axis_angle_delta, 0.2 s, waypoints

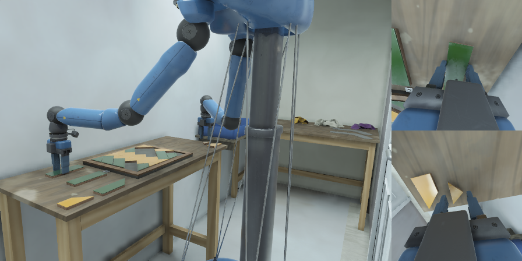R 384 -436 32, 0 0 -100, 100 -4 0, 47. L 601 397 9, 0 0 -100, 100 -1 0, 49. Base. Camera -450 1064 388, 51 -84 -18, -85 -52 2

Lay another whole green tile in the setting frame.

right position: -0.1 -0.1 0.0; rotation: 0.17 0.05 -0.98 0.3
left position: 0.0 0.0 0.8; rotation: 0.17 -0.30 0.94 0.7; gripper: 3.9
base: 0.0 0.0 0.0
